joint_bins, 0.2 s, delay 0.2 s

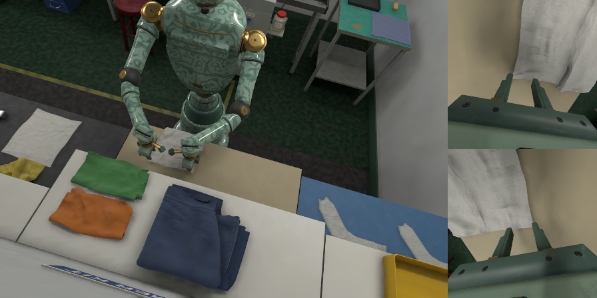R joints 68 10 -65 55 91 -107 -17, 579 -102 55, 0 1 -100, 100 1 0, 40. L joints 65 9 -58 56 87 -112 -16, 576 104 53, -1 0 -100, -100 0 1, 40. Torso joints 344. Base. Camera 1035 282 1198, -46 -3 -89, -27 96 10

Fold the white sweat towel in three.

128 125 128 120 125 133 122 93 128 125 128 121 124 133 122 92 128 128 128 128
